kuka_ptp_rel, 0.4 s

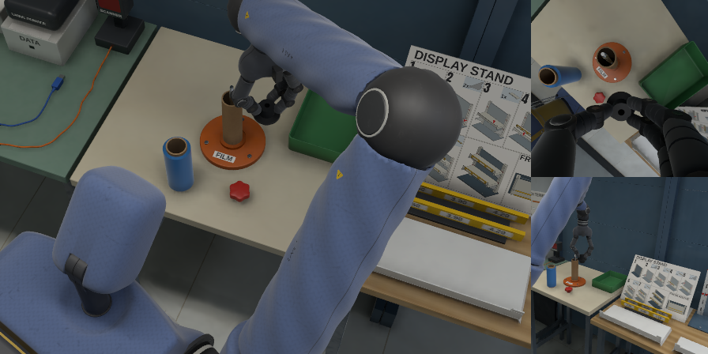R joints 151 6 -124 110 -43 48 -137, 598 106 232, 0 1 -100, 89 -45 0, 21, tips 0 -22 176, 15 21 177, -15 22 178. Torso joints 452. Camera -167 -453 1445, 44 31 -84, 61 -79 2

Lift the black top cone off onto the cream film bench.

PTP_REL {A1 -5.04, A2 2.63, A3 -3.04, A4 7.13, A5 1.60, A6 -10.39, A7 0.91}
GRIP(6.3)
